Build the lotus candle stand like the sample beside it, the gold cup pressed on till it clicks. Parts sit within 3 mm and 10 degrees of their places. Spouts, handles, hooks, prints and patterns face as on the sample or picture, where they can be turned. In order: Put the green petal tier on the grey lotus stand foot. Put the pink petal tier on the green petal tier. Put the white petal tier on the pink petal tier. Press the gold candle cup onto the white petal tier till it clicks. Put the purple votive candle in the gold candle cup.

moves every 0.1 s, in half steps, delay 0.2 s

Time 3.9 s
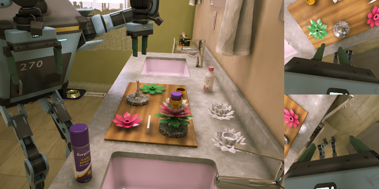C524 R428554396500600499431499428110e356512371 L502563487500600500432499427043e508522563

L544588544
L535592535
L523586522
L511572512
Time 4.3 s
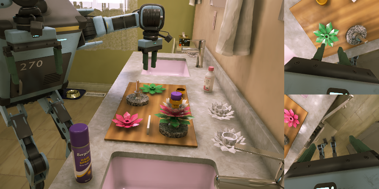C524 R428554396500600499431499428110e356512371 L511580496500600499432499427043e506531573

L504550504
L501530501
L501514501
hold
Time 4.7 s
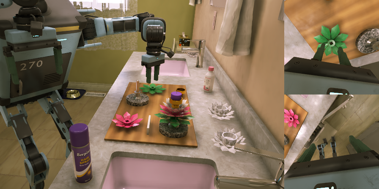C524 R428554396500600499431499428110e356512371 L513593498500600500432500427043e505535574

hold
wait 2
L501506499
L501514499e503496494
L501522499
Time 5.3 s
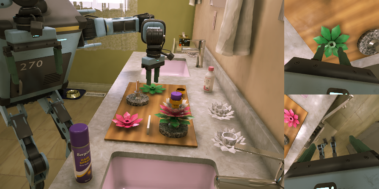C524 R428554396500600499431499428110e356512371 L513595498500600500432500427043e505535574

L501526499
L500524500
L500516500
hold
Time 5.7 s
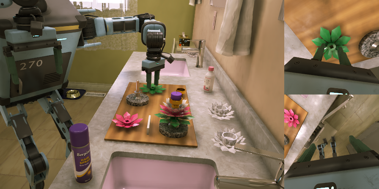C524 R428554396500600499431499428110e356512371 L514600498500600500432500427043e506536574

L500502500501498499500
L500500500501498499481
L500500500500500500500
hold
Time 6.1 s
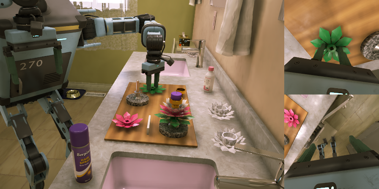C524 R428554396500600499431499428110e356512371 L514601498500600500433500426041e506536573

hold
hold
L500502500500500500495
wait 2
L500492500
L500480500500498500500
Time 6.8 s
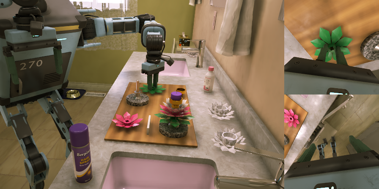C524 R427554396500600499431499428110e356512371 L514601498500600500432500426028e506536574

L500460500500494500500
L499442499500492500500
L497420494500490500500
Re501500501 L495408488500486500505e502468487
